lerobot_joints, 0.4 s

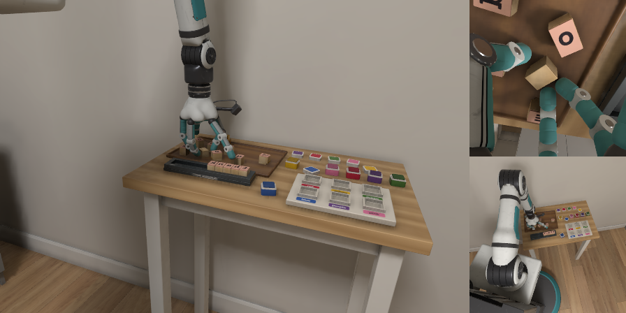R joints -13 63 100 -2 15 -151, 541 111 26, 3 0 -100, -97 24 -3, 32, tips 0 -39 147, 112 -36 129, 10 13 147, -9 13 146, -112 -36 129. Torso joints 863. Base. Camera 18 -550 328, 66 66 -36, 72 -69 4
{"j1.pos": -13.1, "j2.pos": 63.2, "j3.pos": 100.2, "j4.pos": -1.9, "j5.pos": 15.1, "j6.pos": -151.0, "grip.pos": 20, "thumb_x.pos": 0.0, "thumb_y.pos": -38.9, "thumb_z.pos": 146.5, "index_x.pos": 111.9, "index_y.pos": -36.5, "index_z.pos": 129.1, "middle_x.pos": 9.7, "middle_y.pos": 13.2, "middle_z.pos": 146.6, "ring_x.pos": -9.1, "ring_y.pos": 13.1, "ring_z.pos": 146.4, "little_x.pos": -111.9, "little_y.pos": -36.5, "little_z.pos": 129.1, "t1.pos": 863.4, "forward.pos": 0.0, "left.pos": 0.0, "turn_left.pos": 0.0}

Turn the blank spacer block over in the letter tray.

{"j1.pos": -13.1, "j2.pos": 63.2, "j3.pos": 100.2, "j4.pos": -1.9, "j5.pos": 15.0, "j6.pos": -151.0, "grip.pos": 9, "thumb_x.pos": 0.0, "thumb_y.pos": -27.2, "thumb_z.pos": 147.8, "index_x.pos": 111.5, "index_y.pos": -36.0, "index_z.pos": 129.6, "middle_x.pos": 4.2, "middle_y.pos": 5.9, "middle_z.pos": 144.0, "ring_x.pos": -4.7, "ring_y.pos": 6.2, "ring_z.pos": 144.3, "little_x.pos": -111.5, "little_y.pos": -36.0, "little_z.pos": 129.6, "t1.pos": 863.4, "forward.pos": 0.1, "left.pos": 0.1, "turn_left.pos": 0.0}
